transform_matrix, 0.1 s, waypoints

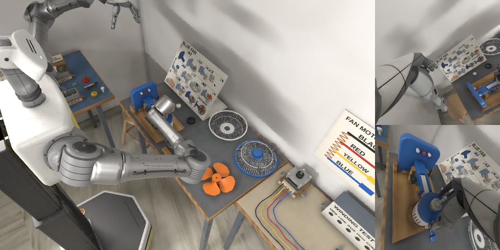R 550 92 911, -2 0 -100, 63 78 -1, 52, tips 11 5 134, 17 97 136, 7 48 67, -11 46 60. L 529 385 1314, 0 0 -100, -100 0 0, 104, tips 9 10 133, 25 -112 135, 7 -113 135, -11 -113 131. Base. Camera 122 -718 1959, 36 52 -77, 83 -56 1
right matrix: -0.780 0.626 -0.022 0.550 0.626 0.780 0.000 0.092 0.017 -0.014 -1.000 0.911; gripper: 0.052; thumb: 0.011 0.005 0.134; index: 0.017 0.097 0.136; middle: 0.007 0.048 0.067; ring: -0.011 0.046 0.060
left matrix: 0.000 -1.000 -0.002 0.529 -1.000 0.000 -0.002 0.385 0.002 0.002 -1.000 1.314; gripper: 0.104; thumb: 0.009 0.010 0.133; index: 0.025 -0.112 0.135; middle: 0.007 -0.113 0.135; ring: -0.011 -0.113 0.131
base: 0.000 0.000 0.000

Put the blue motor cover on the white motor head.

right matrix: -0.779 0.626 -0.023 0.550 0.626 0.780 0.000 0.091 0.018 -0.015 -1.000 0.911; gripper: 0.038; thumb: 0.011 0.004 0.134; index: 0.017 0.098 0.136
left matrix: 0.000 -1.000 -0.001 0.529 -1.000 0.000 -0.001 0.385 0.001 0.001 -1.000 1.314
